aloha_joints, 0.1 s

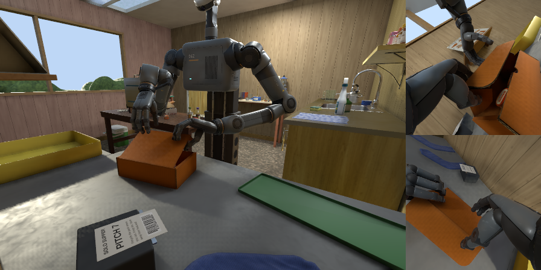R joints 15 16 -37 124 14 -92 31, 476 -21 175, -11 7 -99, 93 36 -7, 76, tips 17 0 124, 28 93 125, 6 93 125, -17 93 121. L joints -24 36 -30 122 -2 5 0, 458 112 130, 73 -30 -61, -37 58 -72, 33, tips 17 -21 124, 26 -73 125, 6 -69 124, -14 -65 121. Torso joints 722. Base. Camera 966 524 339, -82 -51 -27, -53 85 1
[-0.418, 0.629, -0.526, 2.122, -0.032, 0.094, 0.007, 0.35, 0.017, -0.021, 0.124, 0.026, -0.073, 0.125, 0.006, -0.069, 0.124, -0.014, -0.065, 0.121, 0.268, 0.284, -0.642, 2.162, 0.238, -1.608, 0.548, 0.79, 0.017, 0.000, 0.124, 0.028, 0.093, 0.125, 0.006, 0.093, 0.125, -0.017, 0.093, 0.121, 0.722, 0.000, 0.000, 0.000]

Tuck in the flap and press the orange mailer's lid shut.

[-0.414, 0.628, -0.529, 2.118, -0.032, 0.090, 0.006, 0.30, 0.017, -0.024, 0.123, 0.026, -0.069, 0.125, 0.006, -0.069, 0.124, -0.014, -0.065, 0.121, 0.287, 0.240, -0.680, 2.100, 0.203, -1.639, 0.615, 0.80, 0.017, 0.000, 0.124, 0.028, 0.093, 0.125, 0.006, 0.093, 0.125, -0.017, 0.093, 0.121, 0.721, 0.000, 0.000, 0.000]
